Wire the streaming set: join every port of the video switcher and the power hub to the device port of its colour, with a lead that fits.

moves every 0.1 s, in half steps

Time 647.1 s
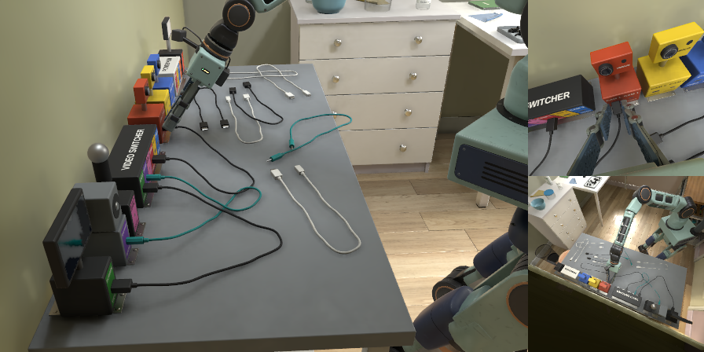C530 R446615506442582497496500600024e564518502

hold
hold
hold
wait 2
R508484501
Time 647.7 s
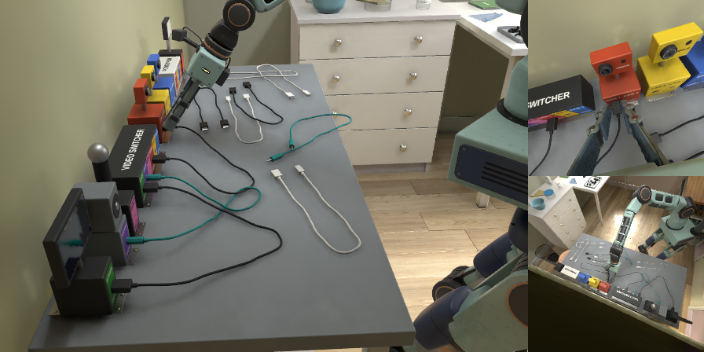C530 R446615506442582497495501600024e564518503

R521466501
R543446501
R561440501
R578450503e575446508
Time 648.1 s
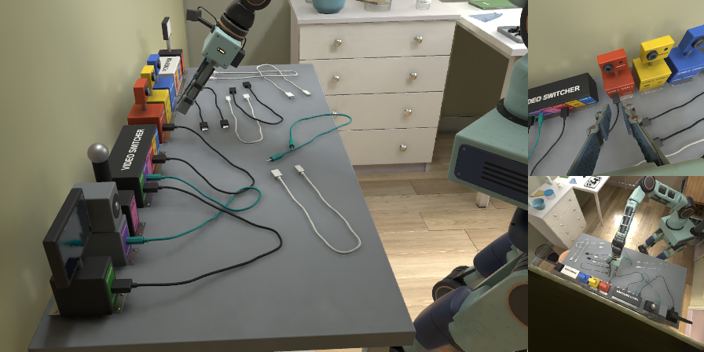C530 R456604506442581497496500600024e573508503

R586470504e577456508
R573484504e562468506
R551492502e545480504
R526498499e523492502
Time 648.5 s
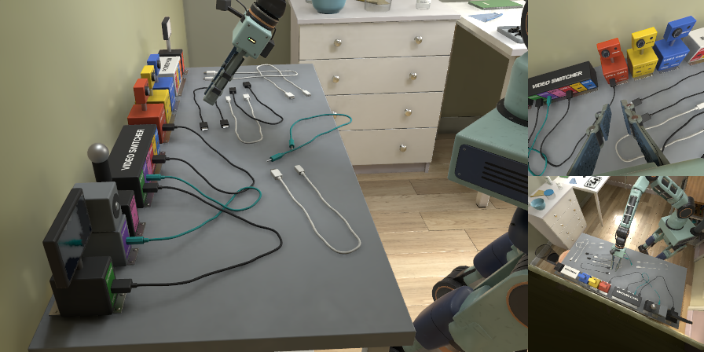C530 R470601507442581497496500600024e586499504

Re507500502
hold
R500500500
hold
B501498502
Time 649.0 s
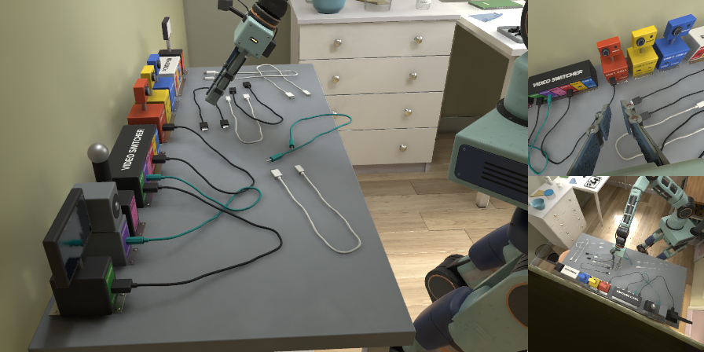C530 R471601507442582497495501600024e587499504

B502495505
B503492509
B504489513
B505486517
